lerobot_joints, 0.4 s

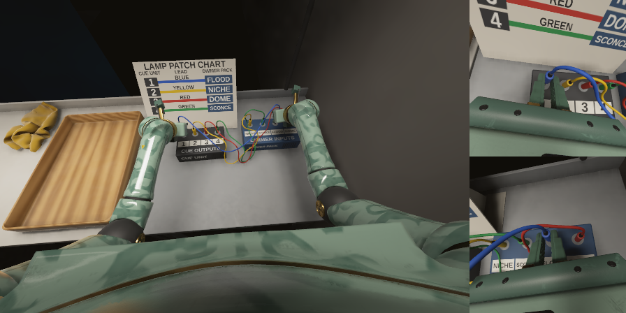R joints 27 3 -3 74 26 -64 11, 622 -234 122, 68 8 -73, 12 -99 0, 12. L joints 20 2 -10 84 20 -68 22, 584 185 122, 69 -7 -72, -11 -99 0, 12. Torso joints 455. Base. Head -4 59. Camera 100 -5 676, 51 -4 -86, -7 -100 0
{"right_j1.pos": 26.7, "right_j2.pos": 3.1, "right_j3.pos": -2.6, "right_j4.pos": 73.9, "right_j5.pos": 25.6, "right_j6.pos": -64.0, "right_j7.pos": 10.9, "right_grip.pos": 11, "left_j1.pos": 19.9, "left_j2.pos": 1.7, "left_j3.pos": -9.6, "left_j4.pos": 84.5, "left_j5.pos": 20.2, "left_j6.pos": -67.5, "left_j7.pos": 22.5, "left_grip.pos": 11, "t1.pos": 454.8, "forward.pos": 0.0, "left.pos": 0.0, "turn_left.pos": 0.0, "pan.pos": -4.3, "tilt.pos": 59.1}

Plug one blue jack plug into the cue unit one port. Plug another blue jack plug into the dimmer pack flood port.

{"right_j1.pos": 26.3, "right_j2.pos": 3.4, "right_j3.pos": -3.0, "right_j4.pos": 72.1, "right_j5.pos": 25.4, "right_j6.pos": -60.6, "right_j7.pos": 9.8, "right_grip.pos": 0, "left_j1.pos": 19.7, "left_j2.pos": 2.0, "left_j3.pos": -10.1, "left_j4.pos": 82.3, "left_j5.pos": 19.3, "left_j6.pos": -64.6, "left_j7.pos": 22.0, "left_grip.pos": 0, "t1.pos": 454.8, "forward.pos": 0.0, "left.pos": 0.0, "turn_left.pos": 0.0, "pan.pos": -4.3, "tilt.pos": 59.1}
